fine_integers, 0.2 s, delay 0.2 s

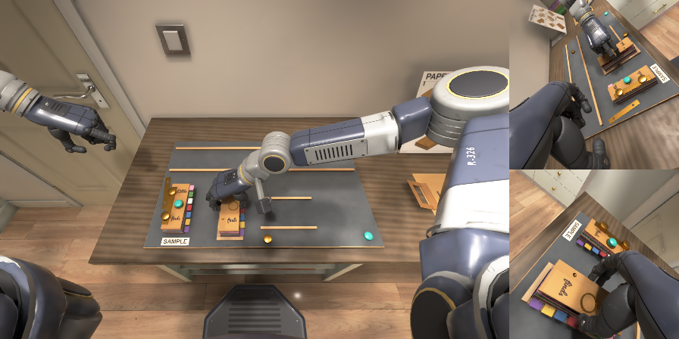R 361 71 954, -1 0 -100, 0 100 0, 49, tips 15 14 124, 24 78 125, 6 78 125, -10 42 57, -22 41 52. L 431 379 1102, 0 0 -100, -9 100 0, 26, tips 16 -19 106, 16 -75 108, 6 -44 74, -10 -40 66, -22 -39 59. Base. Head 0 54. Camera 107 2 1479, 58 0 -81, 0 -100 0
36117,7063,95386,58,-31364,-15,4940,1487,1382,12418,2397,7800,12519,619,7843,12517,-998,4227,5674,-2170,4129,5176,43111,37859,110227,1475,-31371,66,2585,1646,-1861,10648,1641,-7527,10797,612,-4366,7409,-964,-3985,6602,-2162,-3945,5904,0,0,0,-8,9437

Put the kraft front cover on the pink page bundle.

36187,7099,94786,54,-31364,-14,3442,1532,2224,12332,2331,7398,12508,626,7483,12457,-1042,4175,5723,-2112,4047,5239,43110,37853,110230,1475,-31371,68,2557,1658,-1825,10650,1639,-7531,10792,614,-4369,7377,-967,-3977,6603,-2123,-3942,5860,6,6,2,-5,9437
